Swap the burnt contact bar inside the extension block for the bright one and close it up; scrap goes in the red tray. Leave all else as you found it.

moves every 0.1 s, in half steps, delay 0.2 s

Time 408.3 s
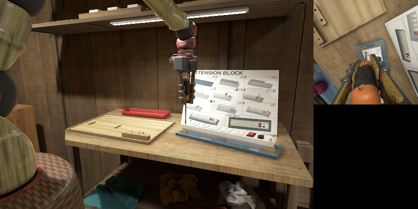C512 R528545476500600500587500550027e460433407

hold
hold
R498500498500488498500
R500500498500474498500
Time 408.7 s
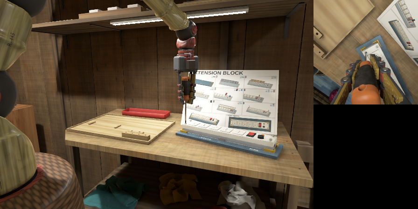C512 R528545476500600499591500541027e460433407

R500500498500480500500
R501500496500492500500
hold
hold
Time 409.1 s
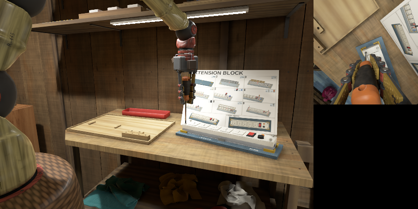C512 R528545476500600499586501551027e460433407

R498496498
R498490498
R500484498
R501482496
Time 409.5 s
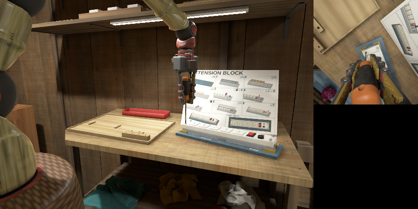C512 R528544476500600499586500552027e460433407

R499486496
hold
hold
hold
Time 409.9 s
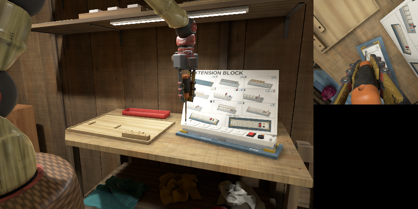C512 R528542475500600499586500552027e459432406

hold
R502496500502464500500
R503496503502426500500
R503496503500404498500
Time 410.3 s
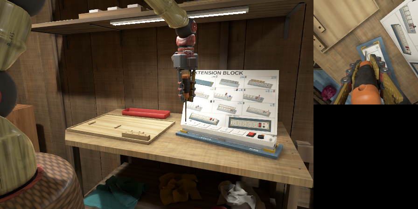C512 R528542476500600500580500560027e460432406

R503496505500396498500
R503496505500392498500
R505496505500390498500
R505496505501390496500
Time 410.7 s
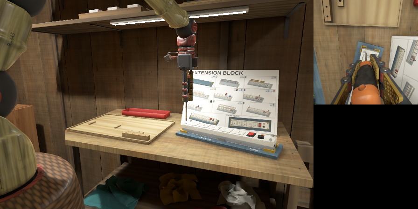C512 R529542477501600501516499599027e460433407

R503496505501390496500
R501496504498390498500
R501496504499390496500
R501498504499390496500
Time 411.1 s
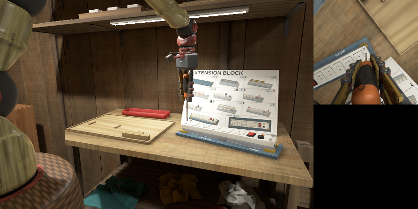C512 R530542479502600502438499579027e460433407

R501498504499390496500
R501496504499390496500
R501496504497390495500
R501496504497390493500
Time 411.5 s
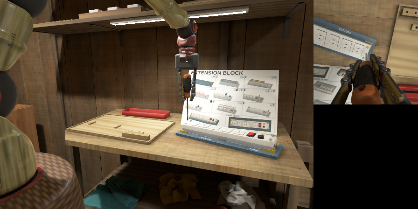C512 R531542480502600503400502508027e460433407

R501496504497390493500
R500496502497390493500
R500496500497390493500
R502496500497390493500
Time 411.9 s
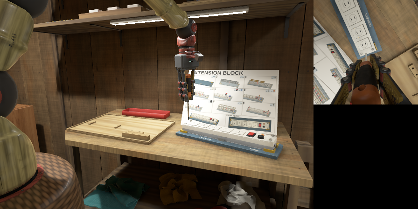C512 R531542481504600504427505432027e460433408

R502496500495390493500
R502496500495390493500
R502496502495392493500
R504496501495402493500
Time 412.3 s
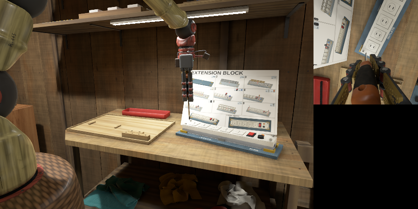C512 R531542482505600505501505400027e460433408

R502496500497418493500
R500496498499450496500
hold
hold
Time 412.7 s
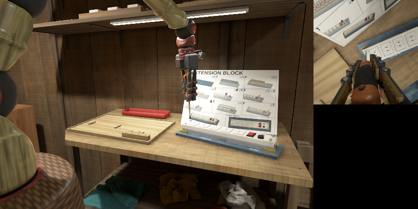C512 R532542483506600506557501418027e460433408

hold
R502498500
R506502501
R504506501
R502508498500506500500
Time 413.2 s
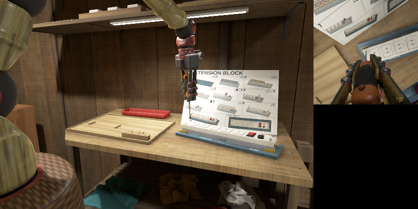C512 R532542483506600506557501418027e460434408

R498502500503546503500
R498502500505590505500
R500502500507612508500
R500502500508616508500
